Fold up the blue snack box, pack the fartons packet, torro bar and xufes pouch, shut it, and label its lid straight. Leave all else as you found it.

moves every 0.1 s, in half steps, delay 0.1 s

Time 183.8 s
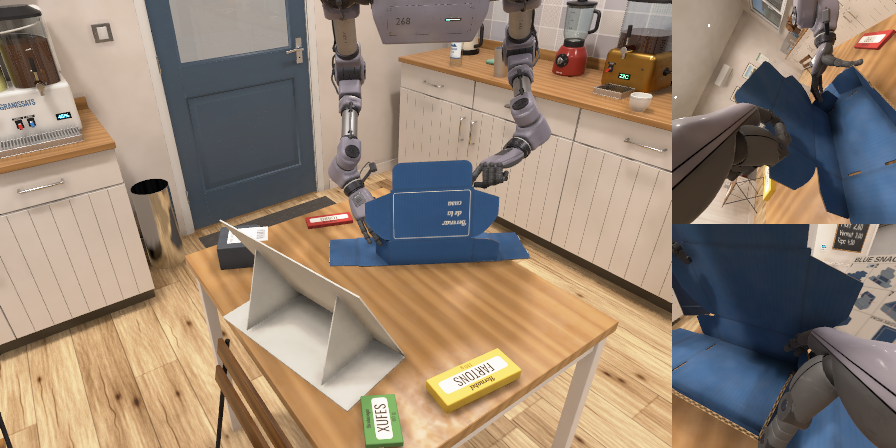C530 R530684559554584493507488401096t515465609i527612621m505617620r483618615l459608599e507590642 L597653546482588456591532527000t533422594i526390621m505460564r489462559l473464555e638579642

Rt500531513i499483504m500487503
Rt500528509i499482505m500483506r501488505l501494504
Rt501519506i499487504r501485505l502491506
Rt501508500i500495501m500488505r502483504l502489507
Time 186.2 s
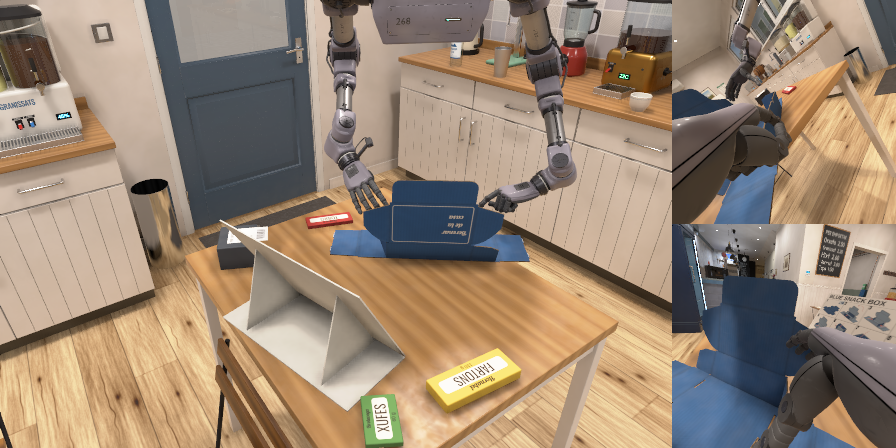C530 R525662559554581479499476403096t515476617i527619616m505620618r483620614l458614594e504578654 L619690582465594500594535499000t533422594i526390621m505460564r489462559l473464555e652587623

hold
Rt511511505i500504498m500502500
Rt545536503i501512492m500511498r500505498l500501500
Rt563571488i502520485m500521494r499514493l499503497
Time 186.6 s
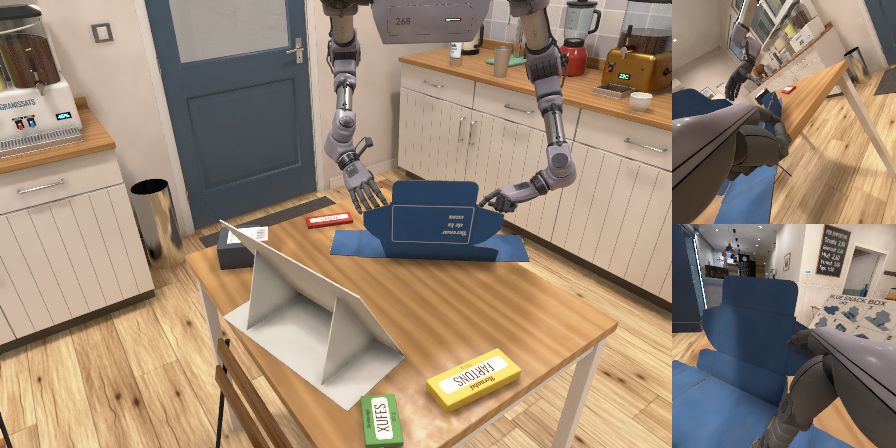C530 R525662559554581479499476403096t517477618i527619616m505620618r483620614l458614594e504578654 L619690582466594500594534499000t533422594i526390621m505460564r489462559l473464555e652587623

Rt548596465m500527487r498518490l499505495
Rt505595454m500522486r498517488l498507492
Rt479564466i501506493
Rt481527486m500503498r499506495
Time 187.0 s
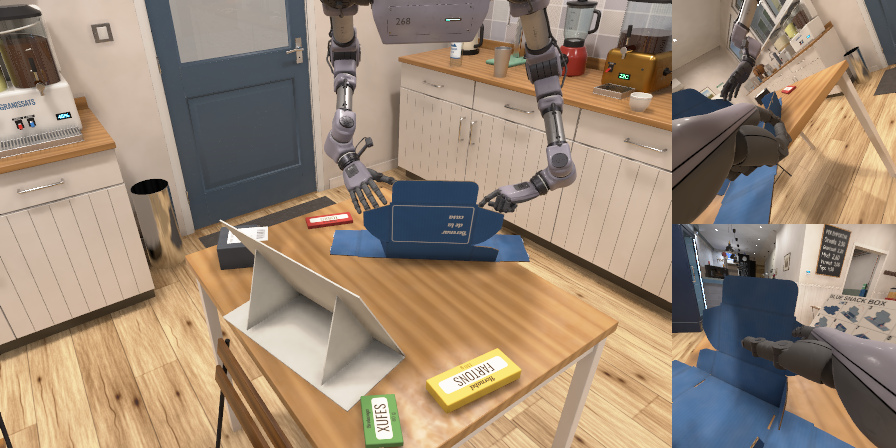C530 R525662559554581479499476403057t583572590i530639602m505648606r481637604l457619589e504578654 L619690582466594500594534499000t533422594i526390621m505460564r489462559l473464555e652587623

Rt490505501i500499501m500490509r500502499
Rt493493511i499491509m500446524r502478515l502492508
Rt485487516i497478519m500400501r507422516l510454519
Rt476482515i497474519m500402459r509397478l517420498
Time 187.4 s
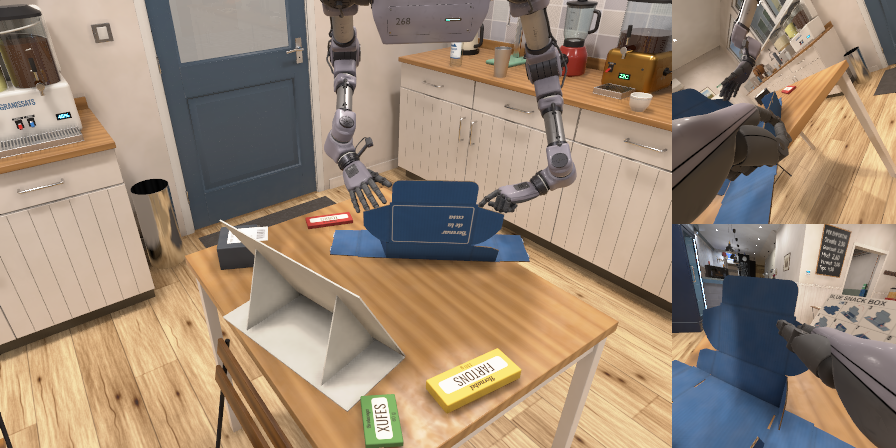C530 R525662559554581479499476403025t561598580i530639601m505637615r481639603l456621587e504578654 L619690582466594500594534499000t533422594i526390621m505460564r489462559l473464555e651587623

Rt477485509i498481513m500440443r506421443l515425463
Rt485493502l508459453
Rt494495502i499494503l501491470
Rt497498502m500500493r500501493
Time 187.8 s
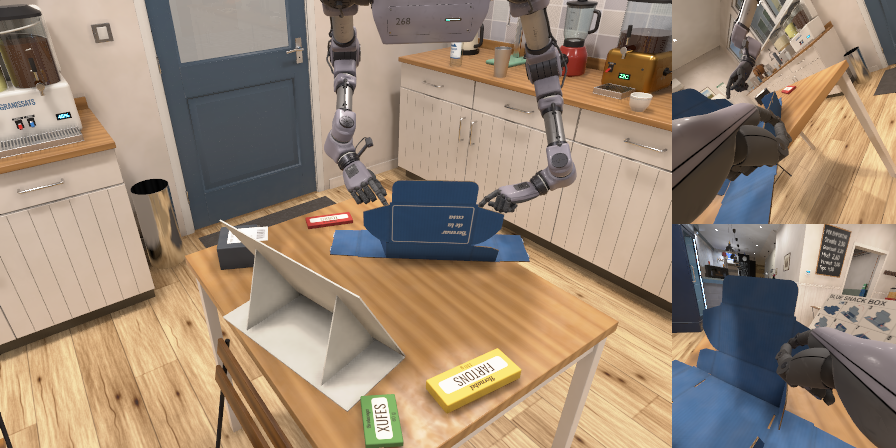C530 R525662559554581479499476403000t535580594i527614620m505540572r489536566l474536566e504578654 L619690582466594500594534499000t533422594i526390621m505460564r489462559l473464555e652587623

R498502500498498500500t498498502m500501495l500500495
R495508503496486507500t499499501m500501496 L501504498500502500500
R489516507493474512500t500500499 L501506498
R487520507491468514500 L501508496500504500500
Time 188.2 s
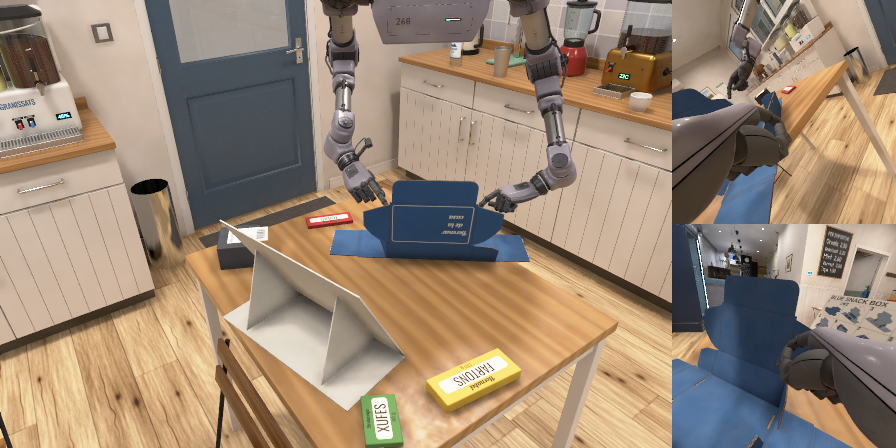C530 R525663559554582480503475403000t533578596i526610622m505540565r489537559l473536555e502578654 L619690582466594500594534499000t533422594i526390621m505460564r489462559l473464555e651587623

R486520510492466516500t500500499 L501508496
R487518507492466516500 L503508493500504500500
R489518505491466514500 L503506497
R489518505493466514500 L503506497500502500500
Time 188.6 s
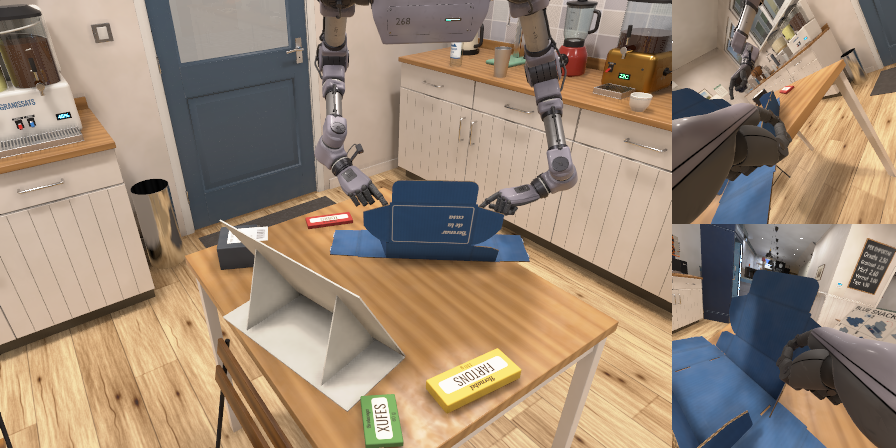C530 R522667561548587487528470409000t533578595i526610622m505540564r489537559l473536554e494581651 L619692581466594501594534496000t533422594i526390621m505460564r489462559l473464555e650589621

R489518505493466516500 L501508496500502500500
R491516504492466516500 L501508496500504500500
R492516502492466516500 L503508497
R494514501492466516500 L503508497
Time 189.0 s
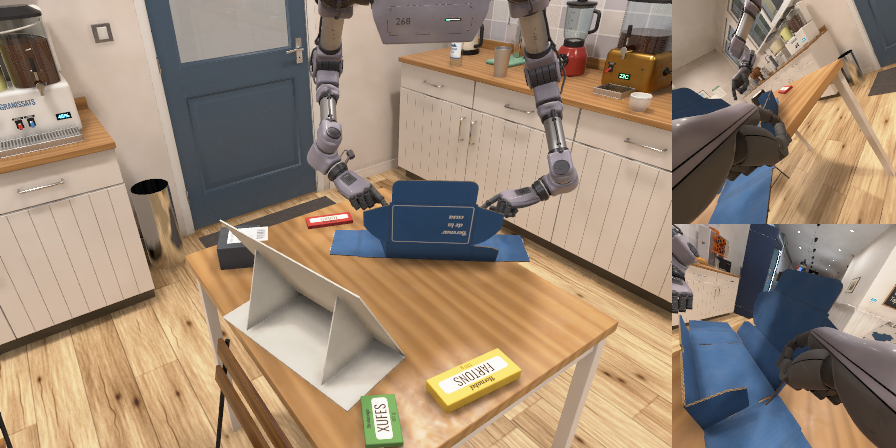C530 R520671562541591492552470420000t533578595i526610622m505540564r489537559l473536554e489585647 L619693580466594501594534495000t533422594i526390621m505460564r489462559l473464555e650591619

R496514499491468514500 L503508495500502500500
R496514499491466514500 L501508496500504500500
R496514499492466516500 L501506496500504500500
R498512499492466516500 L501506496
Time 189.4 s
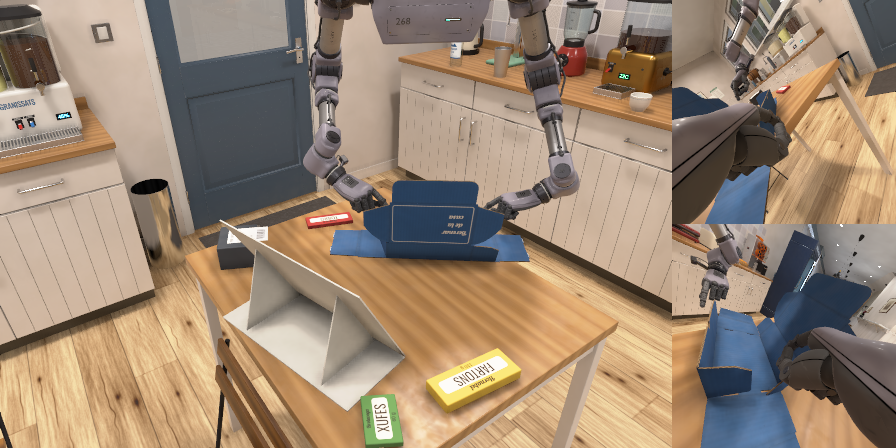C530 R518674562532595495573472438000t533578595i526610622m505540564r489537559l473536554e489588643 L620695579466594502594534493000t533422594i526390621m505460564r489462559l473464555e649592617

R499514496492468516500 L503508497500504500500
R499516494493468514500 L503508497
R501522494493470514500 L503508495
R504546501496482509500 L501508496502502500500
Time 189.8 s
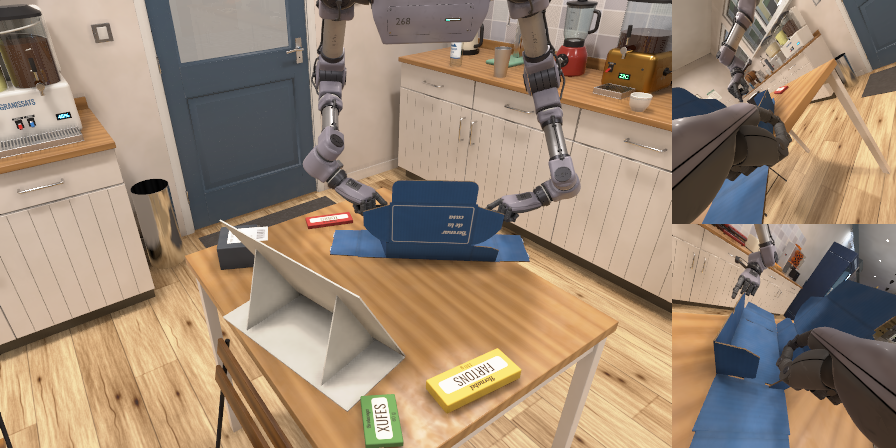C530 R517677562522597495588478459000t533578595i526610622m505540564r489537559l473536554e492592639 L621697579465594503593535491000t533422594i526390621m505460564r489462559l473464555e648594615

R508572506 L501508496500504500500
R507586504 L501506496500504500500
R507582503500500500500 L503506497
R504552501
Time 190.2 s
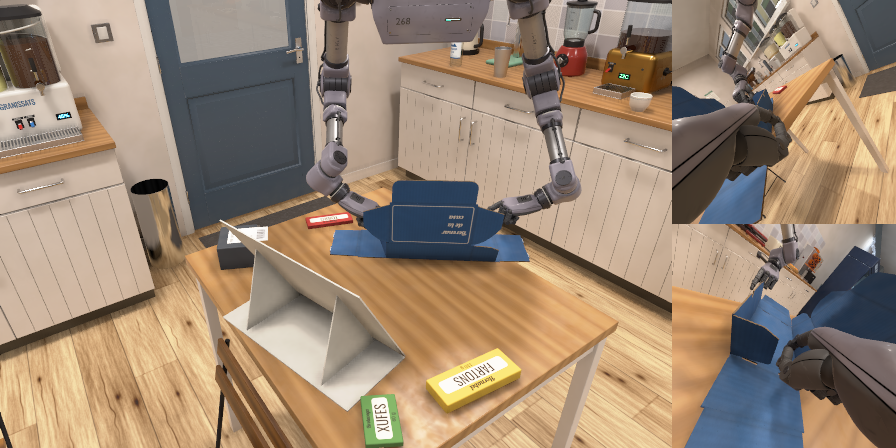C530 R518690562519598495592480466000t533578595i526610622m505540564r489537559l473536554e496597631 L621698578465594504593535489000t533422594i526390621m505460564r489462559l473464555e647595613

hold
hold
hold
R500500500
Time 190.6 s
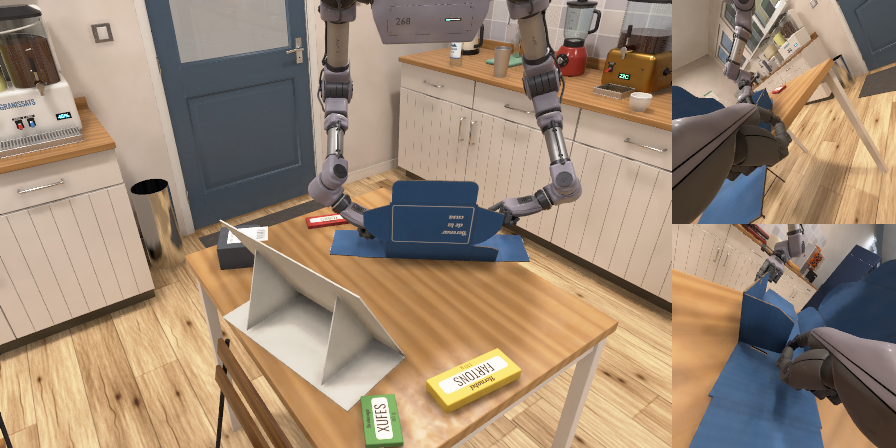C530 R519697562519598495592480467000t533578595i526610622m505540564r489537559l473536554e497599627 L621699578466594504593535489000t533422594i526390621m505460564r489462559l473464555e647595612

hold
R498500500
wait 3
R500514500 L499502496
R500524500 L498504492500502500500
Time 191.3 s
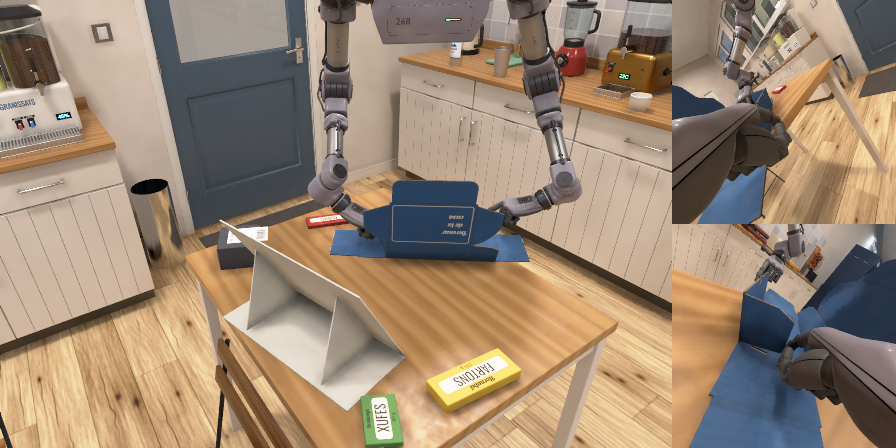C530 R519697562519598495592481466000t533578595i526610622m505540564r489537559l473536554e496599628 L621699578466594504593535489000t533422594i526390621m505460564r489462559l473464555e647595612

R500526498 L498506490
R500520498 L498506492
R500520502i500500499 L499504494
R502522501i500498500 L500504490
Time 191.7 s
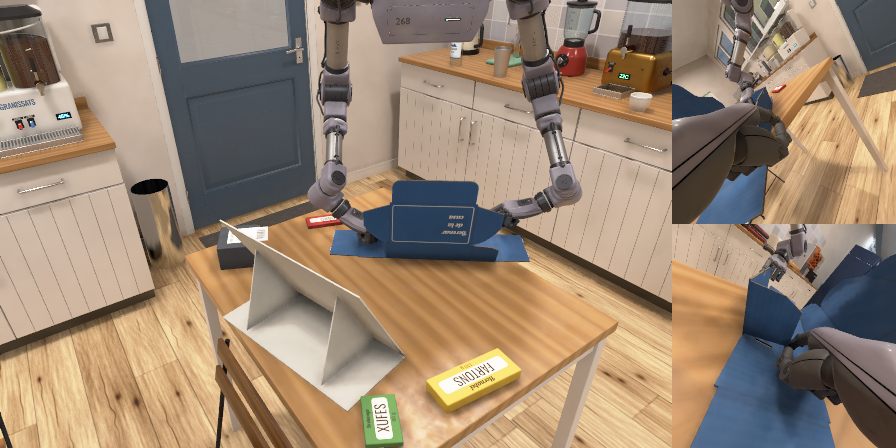C530 R518701562520598495592480467000t533578595i527613620m505540564r489537559l473536554e496601624 L621700576466594504593535488000t533422594i526390621m505460564r489462559l473464555e646597610

Ri500495502 L497506472
R504514501i500496502 L491506453
L482496430
Ri499493503 L474484424
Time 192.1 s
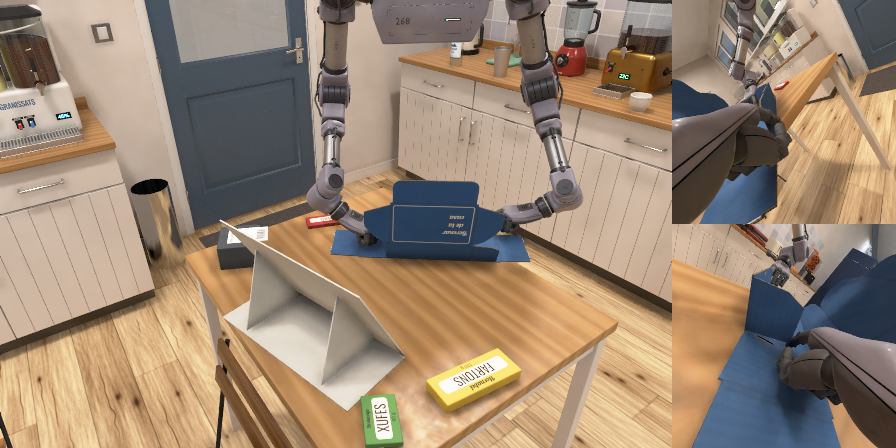C530 R518702562522597494592477467000t533578595i527617618m505540564r489537559l473536554e495601623 L619701569465594504593535488000t533422594i526390621m505460564r489462559l473464555e644599606

Ri499492504 L455480431
Ri499489505 L431484451i500499500
Ri499488506 L413492481
Ri499487506 L407498507
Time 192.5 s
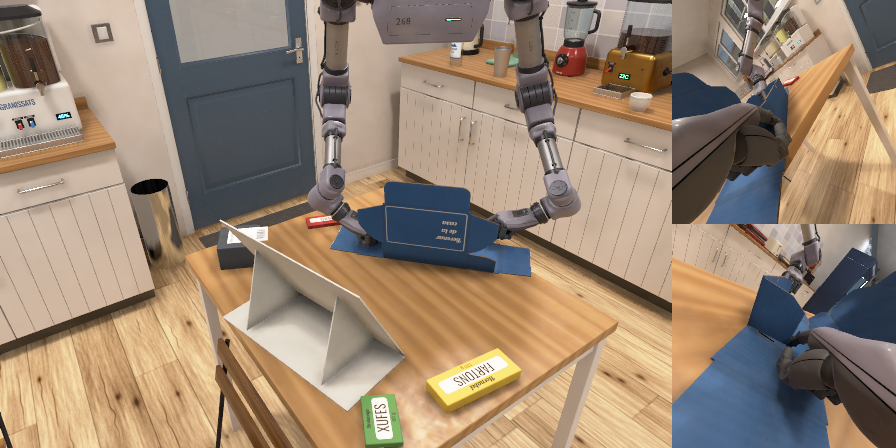C530 R519702562522597494591477466000t533578595i527617618m505540564r489537559l473536554e495601623 L610698557466594505593534487000t533422594i526393623m505460563r489463558l473464555e639602602

Ri499489505 L409508540m500500501
Ri499487505 L421514556
Ri499487505 L450510543i501494498
Ri499488504 L471508523m500499501r500498504
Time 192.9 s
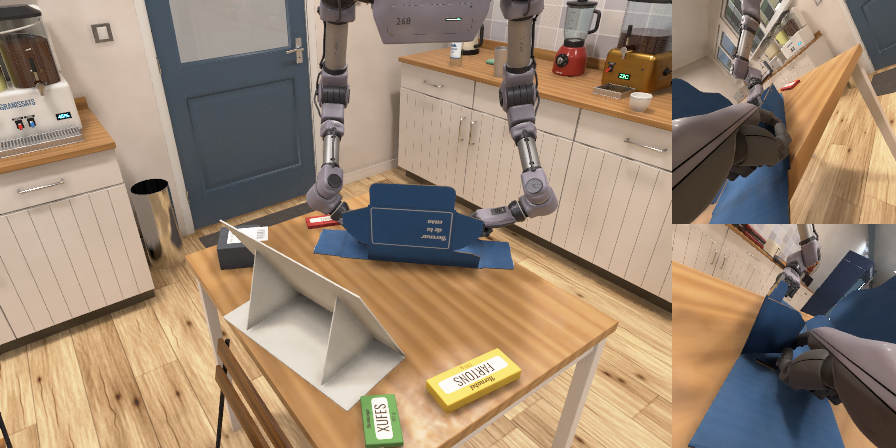C530 R519702562524597494591476466000t533578595i527611621m505540564r489537559l473536554e494601623 L596698564465593505592536487000t533422594i526395623m505460564r489464556l473464555e629603607

Li501493497
Rt500500499
Li501492497r500498505
L484504502i501490496m500500499r500497505
Ri499492503 L496500482r500497506
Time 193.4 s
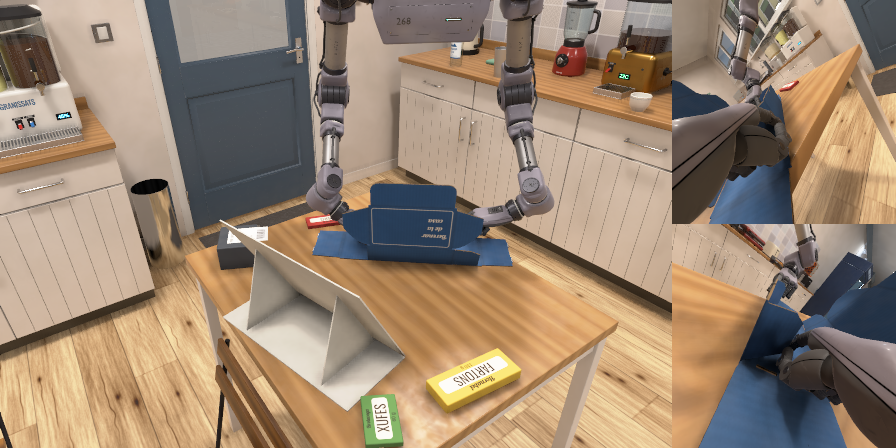C530 R519701562524597494591475467000t533578594i526608622m505540564r489537559l473536554e493601623 L595699565465593505593536487000t533422594i526394623m505459565r489464556l473464555e628603609

L512494462i501489496r500498505
Ri499492503 L531490449i501490496r500498505
L550490459i501491496
L565496481i501493496r500499500
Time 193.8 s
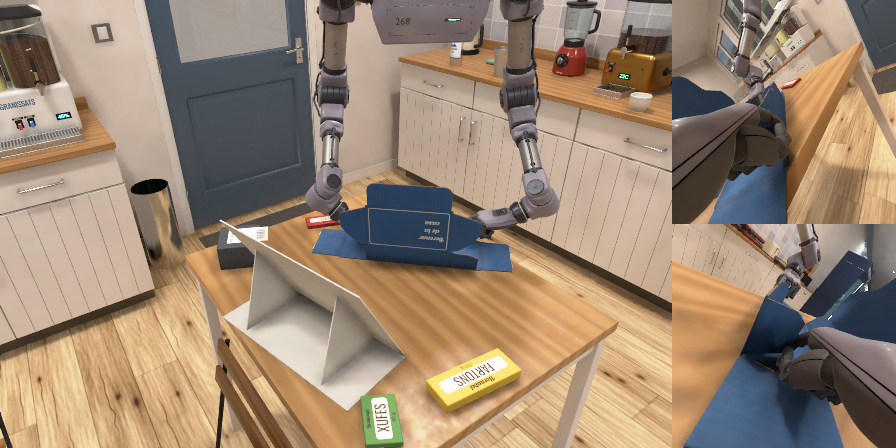C530 R518702561523597493591476466000t533578594i527612621m505540564r489537559l473536554e494601623 L598698559465594505593535487000t533422594i527388621m505459564r489462561l473464555e630604605

Ri499489504 L567500497r500501497
Ri499488504 L546502504i500502501
Rt500500501 Li499507503
Ri499487504 Li499508504r500501499
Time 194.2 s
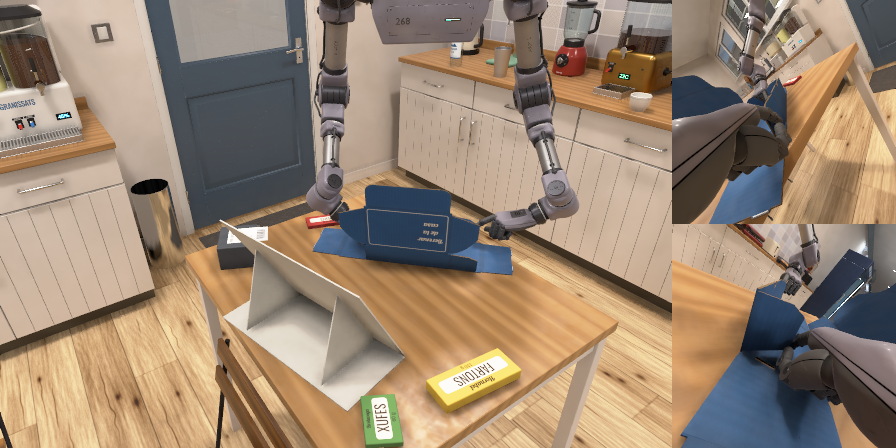C530 R518702561523597493591476466000t533578594i527613620m505540564r489537559l473536554e494601623 L610698556466594504593535488000t533422594i527382617m505459564r489462560l473464555e638602601

hold
Ri498485505
hold
Ri498484505 L505500505
Rt500500499 L506500507
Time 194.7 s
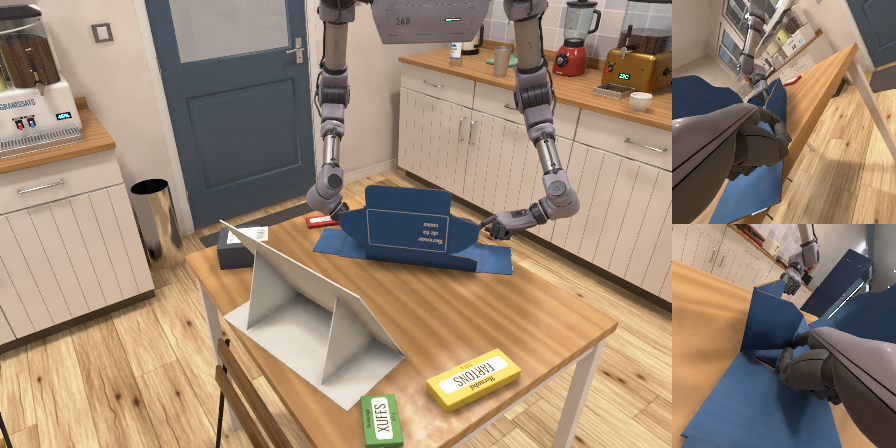C530 R518702561523597493591476465000t533578595i527613620m505540564r489537559l473536554e494601623 L610698556466594504593535488000t533422594i526390621m505459564r489462559l473464555e638602601

Ri498483505
hold
Ri498483505
Ri498482505
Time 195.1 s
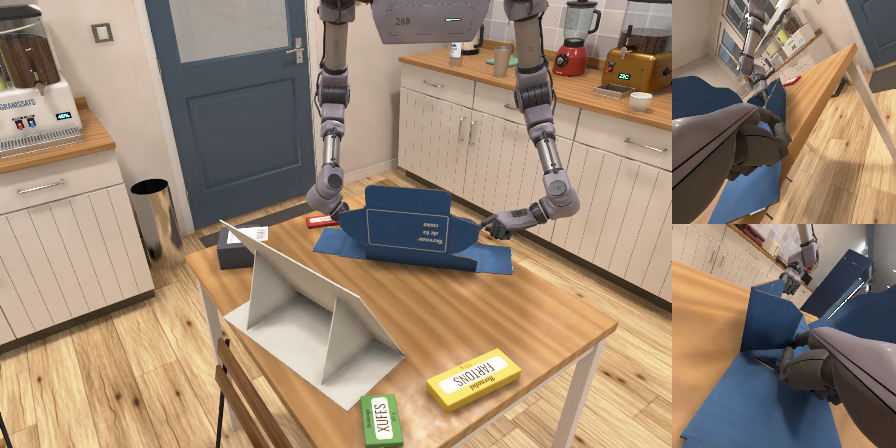C530 R518702561523597493591476465000t533578594i527612620m505540564r489537559l473536554e494601623 L610698557466594504593535488000t533422594i526390621m505459564r489462559l473464555e638602602

R503518512t500500501 L499506494500508500500
R503520512 L493516479500522498500
Ri498482505 L485516464500524500500
L479504464502514500500
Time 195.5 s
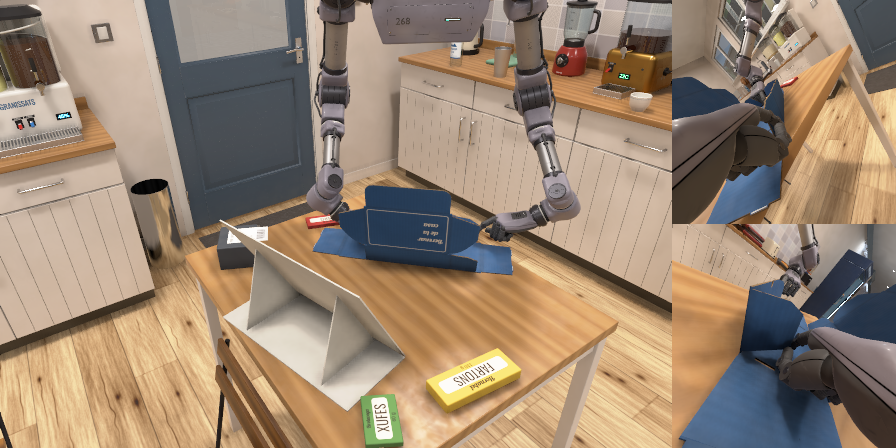C530 R519702561523597493591476465000t533578595i527612620m505540564r489537559l473536554e494601623 L609699555466594506592534482000t533422594i526390621m505459564r489462559l473464555e636604597

R503520514i498481506 L479494470
Ri498480506 L472492476
L477494483
Rt500500499 L488498493500500500500
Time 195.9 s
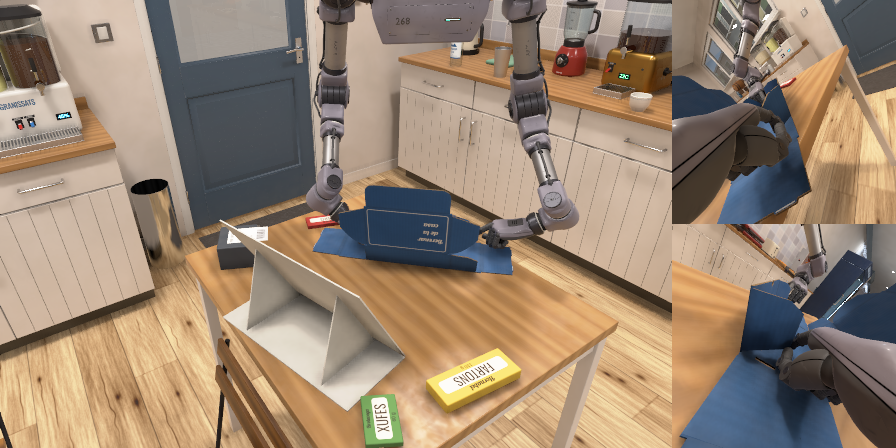C530 R519702561524597493591475466000t533578595i527612620m505540564r489537559l473536554e494601622 L604699548467594509591534476000t533422594i526390622m505459564r489462559l473464555e631606590

Ri498479506
hold
Ri498479506
Ri498479506 L489498498i500499499
Ri498478506 L465494490
